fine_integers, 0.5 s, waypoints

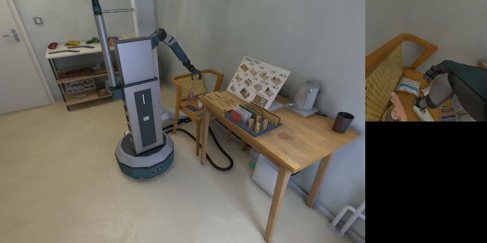R 86 -654 710, 24 -8 -97, -32 -95 0, 54, tips 15 13 124, 24 81 125, 6 81 125. Base. Camera -1477 451 1475, 71 -43 -56, -52 -85 -2
8580,-65440,71011,30351,-4900,3834,5376,1531,1260,12426,2354,8150,12547,614,8121,12531,0,0,0

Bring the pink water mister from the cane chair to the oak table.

12035,-61873,64510,30488,-4472,4144,5373,1542,1236,12426,2352,8167,12548,611,8179,12532,2,0,0
